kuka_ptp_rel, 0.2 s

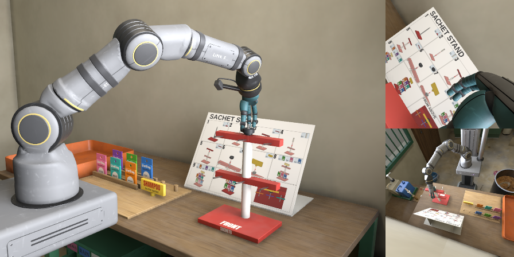R joints 50 44 39 66 -2 48 -43, 599 -185 279, 0 0 -100, 96 29 0, 66, tips 18 -1 104, 17 78 106, 3 78 105. Torso joints 591. Base. Camera -361 -738 481, 77 61 -19, 62 -78 1

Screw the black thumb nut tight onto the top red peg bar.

PTP_REL {A1 -0.88, A2 4.31, A3 1.21, A4 -6.81, A5 -0.38, A6 5.64, A7 -5.64}
GRIP(62.1)
SET_thumb({thumb_x -1.1, thumb_y 0.5, thumb_z -0.8})
